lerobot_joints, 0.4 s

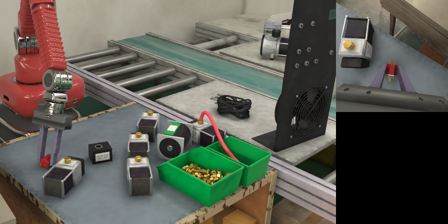R joints 19 39 100 -29 31 71, 605 -272 23, 14 -31 -94, -91 -41 0, 40. Camera 1886 -933 838, -66 63 -41, 68 73 3
{"j1.pos": 18.9, "j2.pos": 38.9, "j3.pos": 99.5, "j4.pos": -28.8, "j5.pos": 30.8, "j6.pos": 70.7, "grip.pos": 31}

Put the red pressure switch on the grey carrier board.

{"j1.pos": 18.9, "j2.pos": 38.6, "j3.pos": 99.4, "j4.pos": -28.5, "j5.pos": 31.2, "j6.pos": 70.3, "grip.pos": 0}
